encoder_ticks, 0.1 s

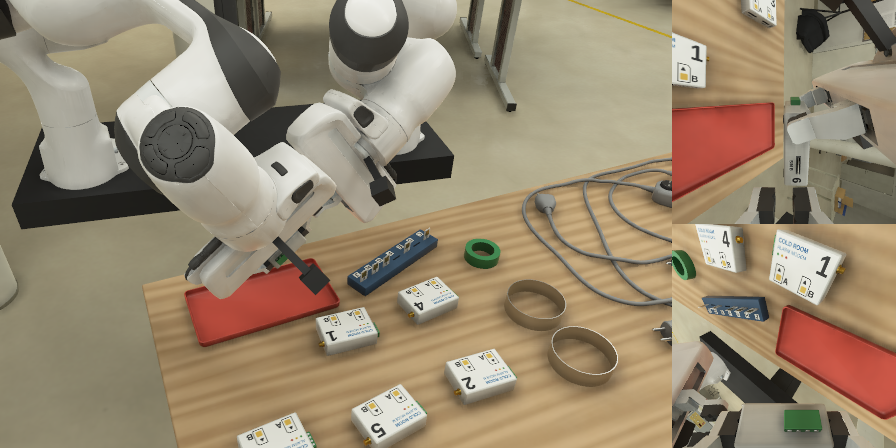R joints 10 51 21 65 16 83 -5, 674 1 146, -45 37 -81, 30 -79 -53, 55. L joints 49 16 -25 124 105 38 -45, 612 52 167, 35 -76 -55, 10 -55 83, 12. Camera 1254 -74 610, -78 20 -59, 23 97 1
2156,2624,2284,2786,2230,2990,1997,55,2608,2230,1763,3459,3243,2485,1534,12

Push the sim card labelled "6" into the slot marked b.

2185,2614,2253,2799,2194,2990,2052,45,2592,2153,1745,3516,3175,2488,1556,12
